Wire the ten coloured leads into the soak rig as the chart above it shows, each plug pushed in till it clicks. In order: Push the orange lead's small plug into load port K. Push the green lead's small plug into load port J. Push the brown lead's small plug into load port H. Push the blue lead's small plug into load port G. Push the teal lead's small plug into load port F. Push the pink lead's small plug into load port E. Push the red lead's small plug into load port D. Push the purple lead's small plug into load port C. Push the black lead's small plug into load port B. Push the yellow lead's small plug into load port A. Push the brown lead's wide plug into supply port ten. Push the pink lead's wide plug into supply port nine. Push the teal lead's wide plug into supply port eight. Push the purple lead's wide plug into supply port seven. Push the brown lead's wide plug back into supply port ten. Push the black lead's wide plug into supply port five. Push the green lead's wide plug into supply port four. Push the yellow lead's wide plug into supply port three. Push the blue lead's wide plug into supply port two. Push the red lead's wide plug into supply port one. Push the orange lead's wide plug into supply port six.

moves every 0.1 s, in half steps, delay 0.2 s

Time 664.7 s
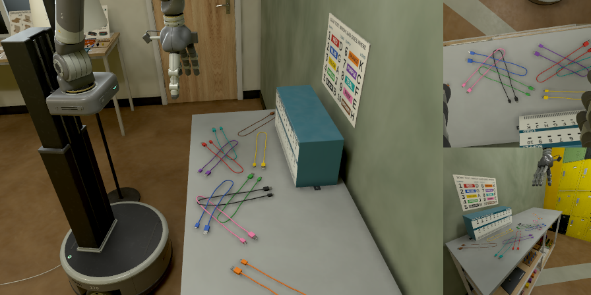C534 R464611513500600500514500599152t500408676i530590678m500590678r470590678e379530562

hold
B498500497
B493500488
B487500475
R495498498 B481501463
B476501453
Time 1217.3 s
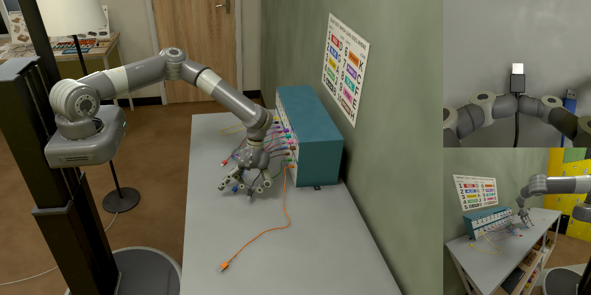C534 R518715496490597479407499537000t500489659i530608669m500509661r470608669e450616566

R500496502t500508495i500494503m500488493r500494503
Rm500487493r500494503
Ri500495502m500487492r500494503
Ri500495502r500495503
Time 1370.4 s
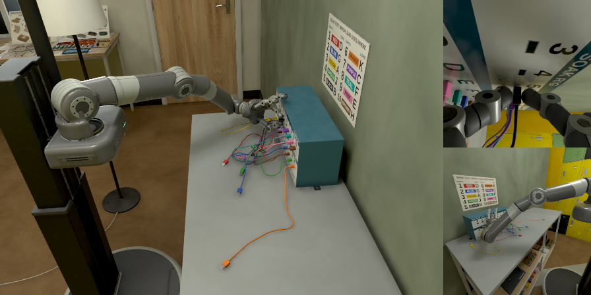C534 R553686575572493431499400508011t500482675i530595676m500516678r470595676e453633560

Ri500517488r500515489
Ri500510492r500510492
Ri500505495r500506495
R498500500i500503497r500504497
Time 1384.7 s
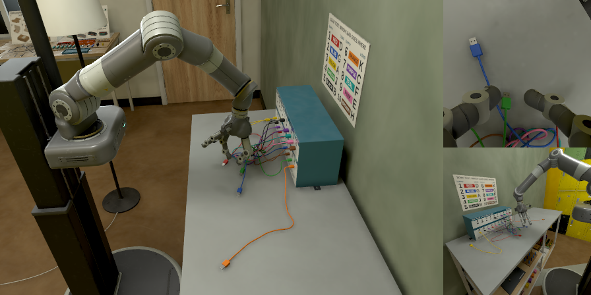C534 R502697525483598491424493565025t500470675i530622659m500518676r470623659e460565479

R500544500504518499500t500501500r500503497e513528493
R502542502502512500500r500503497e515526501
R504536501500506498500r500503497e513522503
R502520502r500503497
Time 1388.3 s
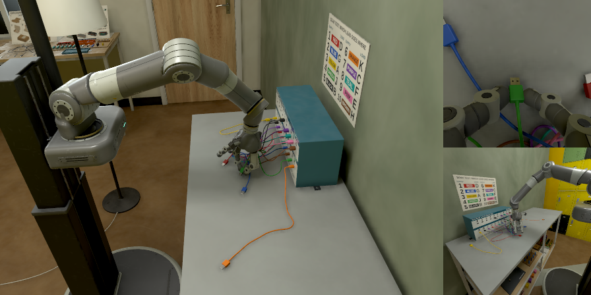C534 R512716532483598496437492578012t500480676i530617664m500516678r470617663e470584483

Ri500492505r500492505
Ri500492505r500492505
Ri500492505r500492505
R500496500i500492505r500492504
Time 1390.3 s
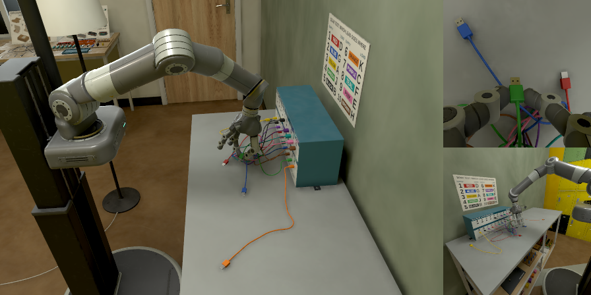C534 R512697533482598494428491569012t500481676i530594676m500516678r470594676e466576479

R503454514493464506500e502496520
R503464514493466506500
R505472515493466506500
R505474515493464504500
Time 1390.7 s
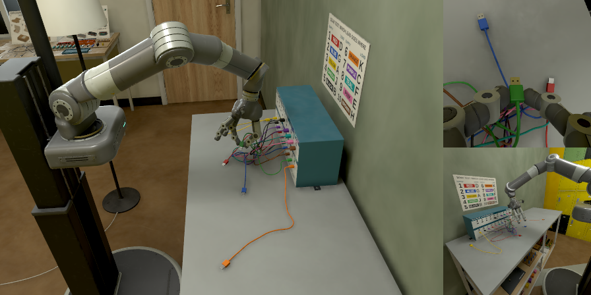C534 R513686536482597484412491547012t500481676i530595676m500516678r470594676e465573483

R504476518492464502500
R503478516492464502500
R504482518492464502500
R506484519492466500500
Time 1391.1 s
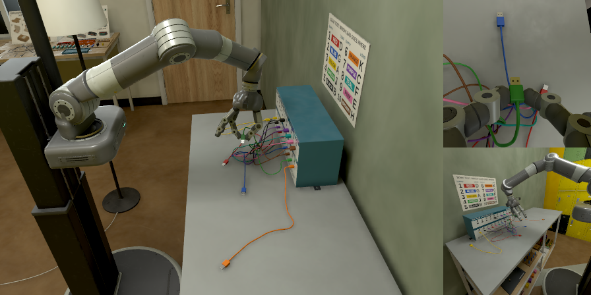C534 R514680539485595474403490522012t500481676i530595676m500516678r470594676e466572488

R507484521489466498500e501502524
R507484521489466498500e503504522
R505488522491466498500
R505488523491464496500
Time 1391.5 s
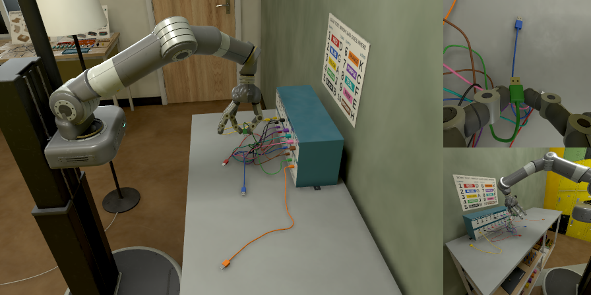C534 R515676543493593465401491495012t500481676i530595676m500516678r470594676e466572494

R505490525490464494500
R505490525490466494500
R507492525490466494500e500502518
R507494525490466494500e501504516
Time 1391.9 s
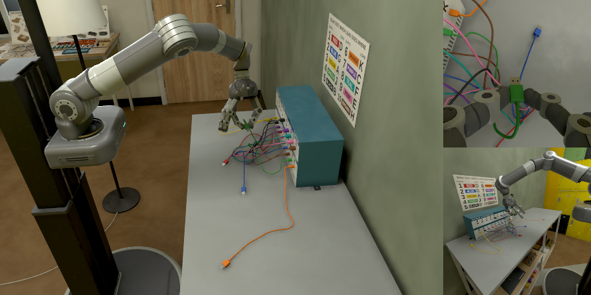C534 R517674549506591458405492469012t500481676i530595676m500516678r470594676e466572499

R506496527490466494500e501502516
R506496527490466492500e501502514
R508496527490466492500e501504512
R508496529490466492500e501504512
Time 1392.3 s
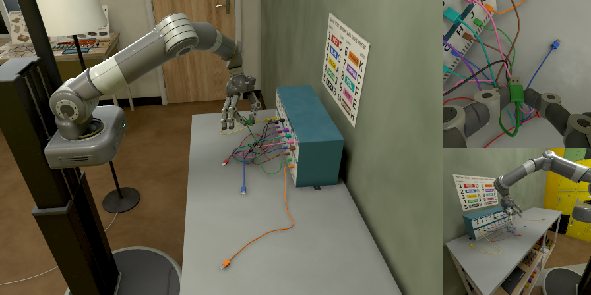C534 R519672554522587455416493446012t500481676i530595676m500516678r470594676e466572503

R508498529492466490500
R508500527492468490500
R505498515495482495500
R501500504500494498500
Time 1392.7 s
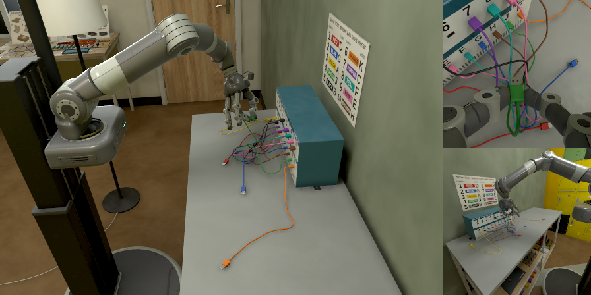C534 R521672561539581457433493426012t500481676i530595676m500516678r470594676e466573506

R500500500
hold
hold
hold
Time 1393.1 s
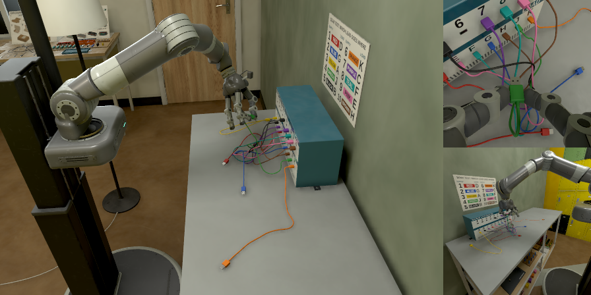C534 R522671562543580458437493423012t500481676i530595676m500516678r470594676e466573506

hold
hold
hold
hold
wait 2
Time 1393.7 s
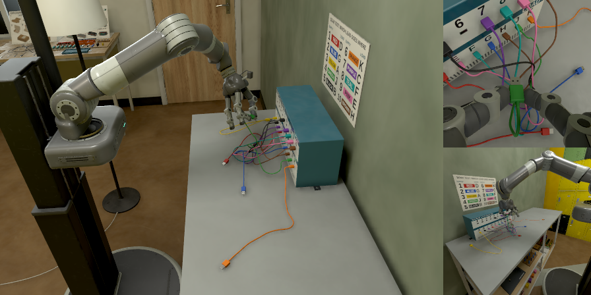C534 R522671562543580458437494423012t500481676i530595676m500516678r470594676e466573506

hold
hold
hold
hold
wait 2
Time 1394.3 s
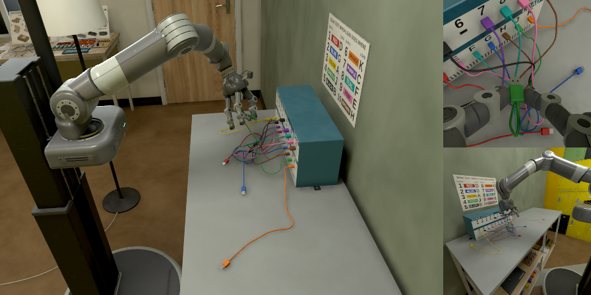C534 R522671562543580458437494423012t500481676i530595676m500516678r470594676e466573506

hold
hold
hold
hold
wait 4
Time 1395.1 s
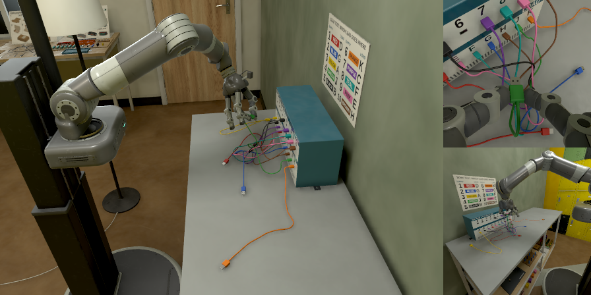C534 R522671562543580458437494423012t500481676i530595676m500516678r470594676e466573506

hold
R500500502500498500500
R504500511495488497500
R509502523492476491500
R513504530491470488500e507514505
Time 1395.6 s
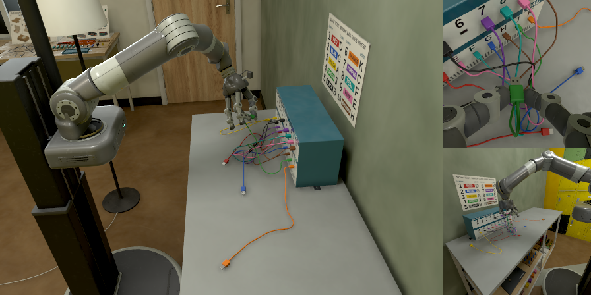C534 R522671562543580458437494422012t500481676i530595676m500516678r470594676e466573506

R513506530493470487500
R515510530493472487500
R519512533494472483500
R522516536496472480500
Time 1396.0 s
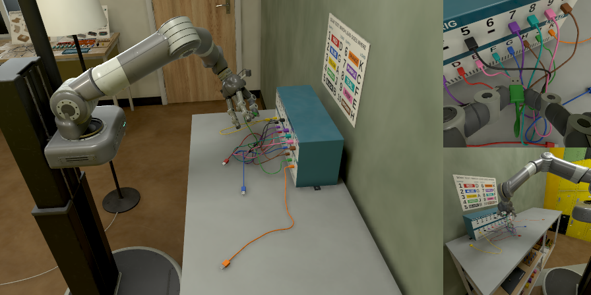C534 R525672568557574464454492412012t500481676i530595676m500516678r470594676e467576508

R526522535496474480500e512532510
R534528536496476480500e515542511
R542532534496478482500e515544511
R544530525497484488500e514542507
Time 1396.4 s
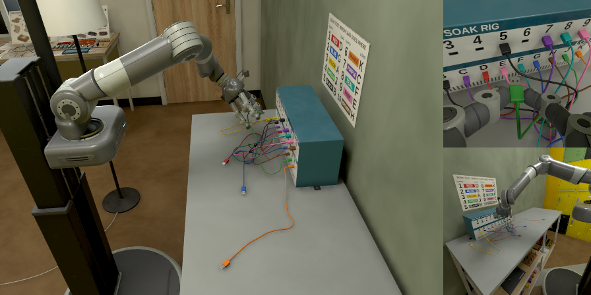C534 R530676576573563474472493404012t500481676i530595676m500516678r470594676e469581511

R541526518500490492500
R535520511501494496500
R526516507
R515508501
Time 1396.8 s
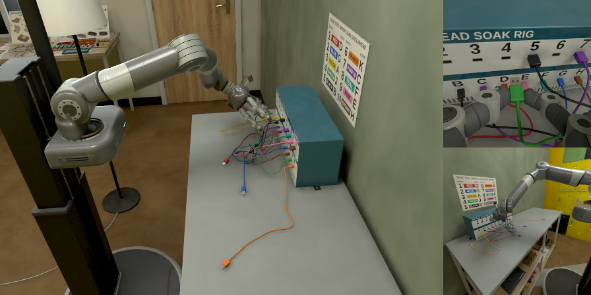C534 R539681582581556481482492402012t500481676i530595676m500516678r470594676e472590513

hold
hold
R500498500
hold
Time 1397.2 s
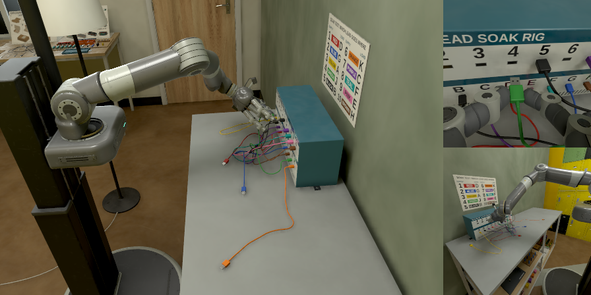C534 R543684584581555482484493402012t500481676i530595676m500516678r470594676e473592514

hold
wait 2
R508504498498500492500t500511496m500482493
R514506499497500486500t500513495m500480492
R515508501498498482500m500479491
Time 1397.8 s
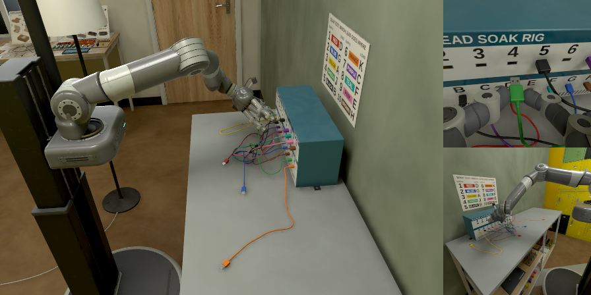C534 R544684584582555483484493402012t500481676i530595676m500516678r470594676e473592514

R515506501499498478500
R514508499499500478500
R513508501500500482500
R510504500499500488500e503522505
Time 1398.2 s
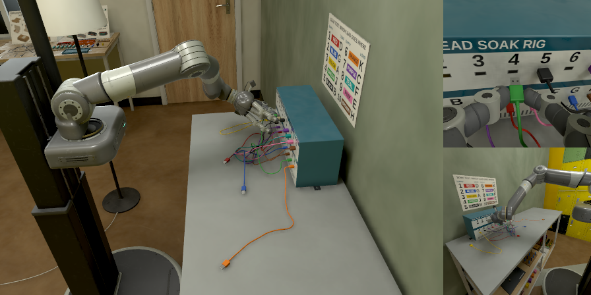C534 R547685583589542482483494402011t500481676i530595676m500515678r470595676e473596518

R508502498498500492500e502514502
hold
hold
hold
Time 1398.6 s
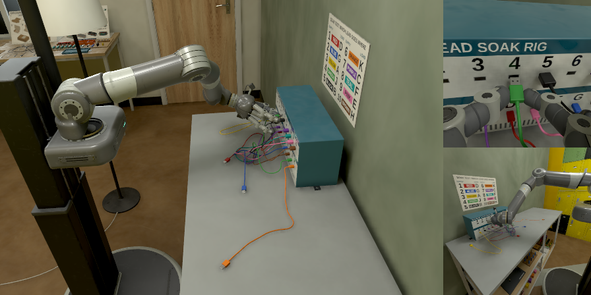C534 R549686583592534482483495402011t500481676i530595676m500515678r470595676e473600520

hold
hold
hold
R502498500500498500500
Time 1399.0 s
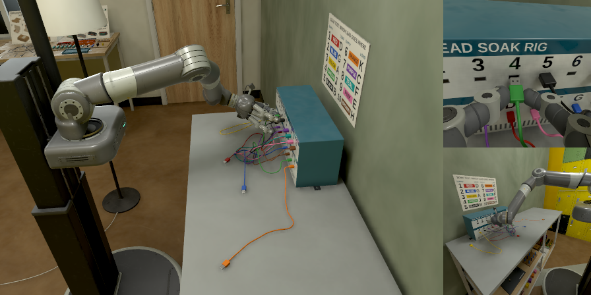C534 R549686584592534482483495402011t500481676i530595676m500515678r470595676e473600520

R504498499500496500500t500515494m500478490
Rm500477490
R502500500
R502498502501500504500
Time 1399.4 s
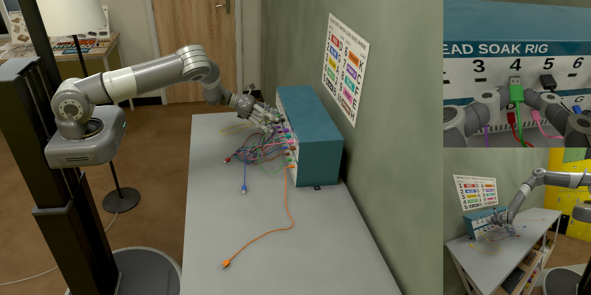C534 R550686583593534483484495401011t500481676i530595676m500515678r470595676e473600520

R504498501502500508500
R504494499501498514500
R503494497500496518500
R504496499501498514500
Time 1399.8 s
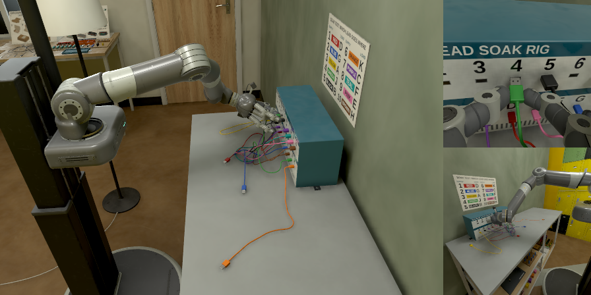C534 R550686584591538484484495401011t500481676i530595676m500515678r470595676e473599519

hold
hold
hold
hold
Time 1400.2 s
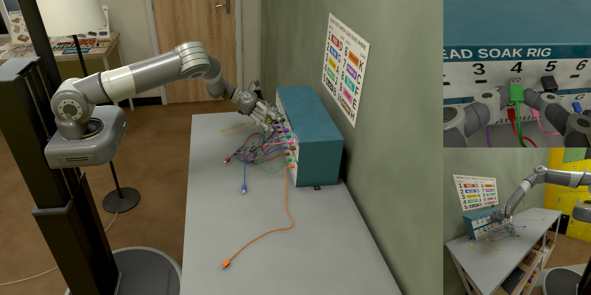C534 R550685584588545484486494401011t500481676i530595676m500515678r470595676e473596516

hold
hold
hold
hold
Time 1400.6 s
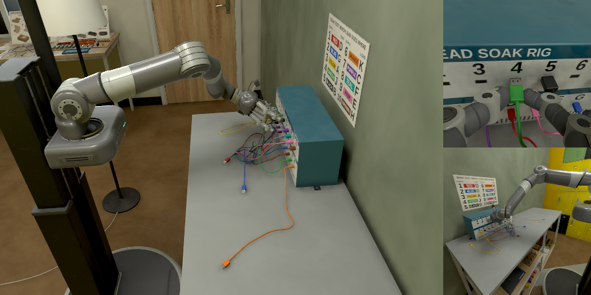C534 R550685584588545484486494401011t500481676i530595676m500515678r470595676e473596516

hold
hold
R502498498499498506500t500518492m500473487
R503496497500498510500t500523489m500466481
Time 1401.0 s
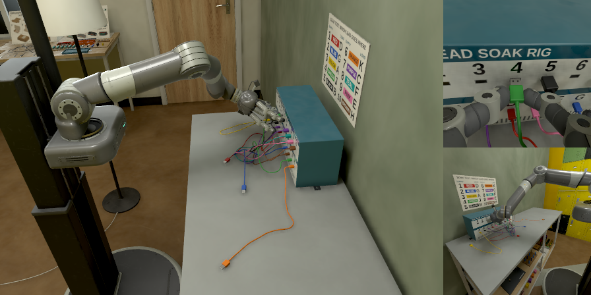C534 R550685584588545484486494401011t500481676i530595676m500515678r470595676e473596516

R506494499500498510500t500524489m500465481
R508494498500496510500
R510496498
R512496497500500502500
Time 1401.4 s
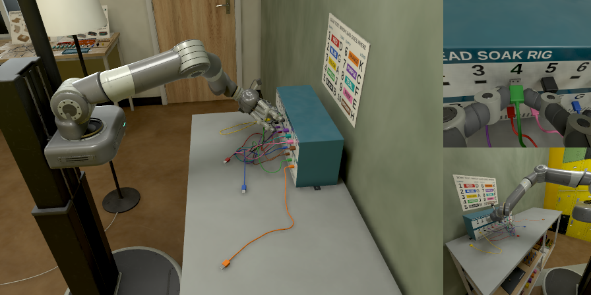C534 R551685583585551486488493401010t500481675i530595676m500515677r470595676e473594514

R514498497
R514498497500500500500
R513498495
R515496495
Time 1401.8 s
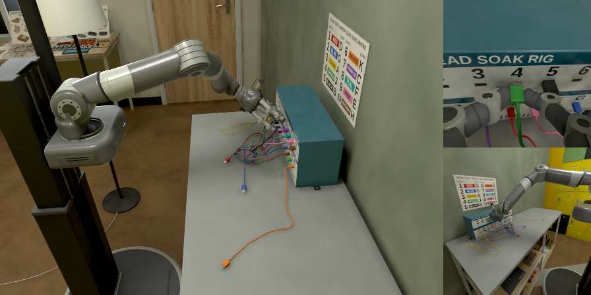C534 R552684583583553486488492401010t500481675i530595676m500515677r470595676e473593513

hold
hold
hold
R508498498t500522490m500466482
R502500500t500521491m500468484
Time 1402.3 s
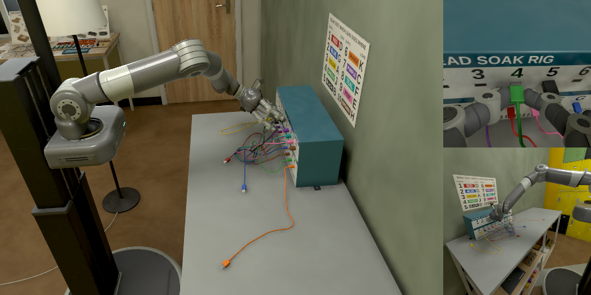C534 R552684583583554487489492401010t500482675i530595676m500515677r470595676e473593513

R500500500t500515494i500508496m500476489r500507496
Rt500504498i500517491m500492497r500520489
Rt500497500i500527483m500504500r500520488
Rt500496500i500522484m500506500r500518488
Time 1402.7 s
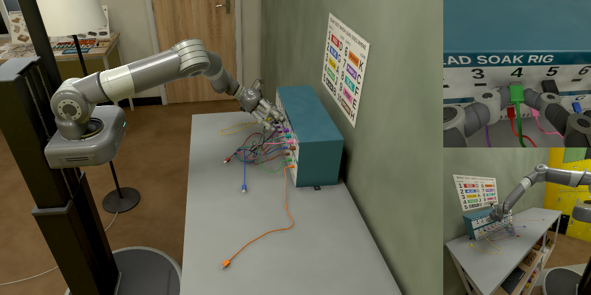C534 R552684583583553486488492401011t500481676i530599674m500515677r470598674e473593513

Ri500513490r500519485
Rt500496501i500504496m500504501r500517485
R493500497504496499500i500505496m500501501r500514487e502500483
R483500496506492499500r500508492e502494473
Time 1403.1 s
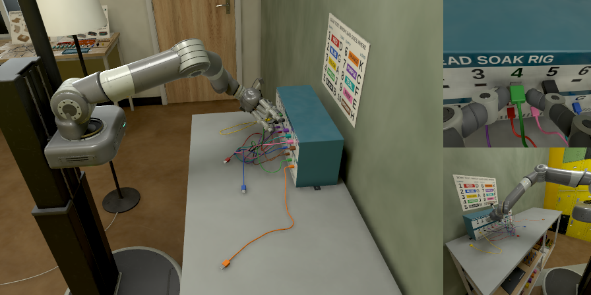C534 R552684583583553486488492401018t500479675i530621660m500521678r470622659e473593513

R478500494506492499500t500499500i500503497m500499500r500507492e500490471
R478500494508492498500t500501500r500503496
hold
R498500498r500502498
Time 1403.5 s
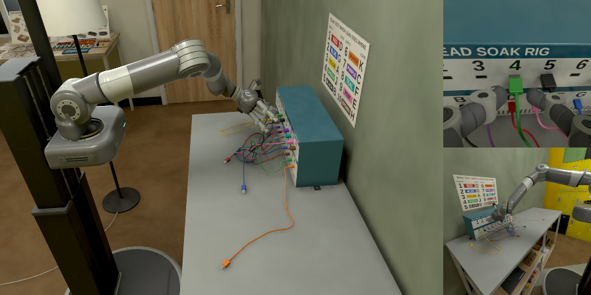C534 R548684583585553493493497400022t500476676i530625657m500521678r470630652e473592509

Rr500502497
hold
Rt500504500m500495500r500499500
Rt500503499i500499501m500494498r500499501
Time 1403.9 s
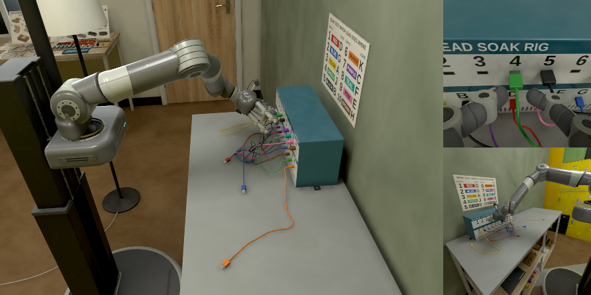C534 R547684583585553495495498400021t500477676i530625657m500521678r470627655e473591507

R502500502t500509497i500494505m500487495r500497503
Rt500505500i500500501m500495500r500502498
hold
Rt500502501m500500502
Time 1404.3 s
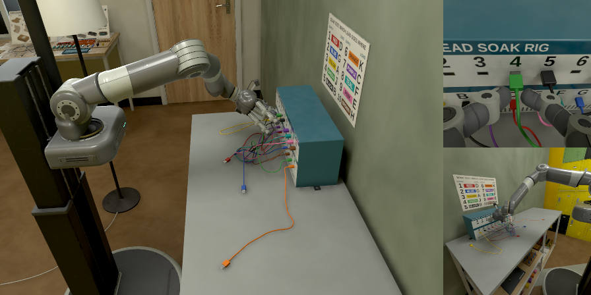C534 R548684583585553494495498400006t500482675i530622659m500512676r470622660e473591507

Rt500497501m500497501
Ri500501499m500496500
Rm500495500
Rm500494500
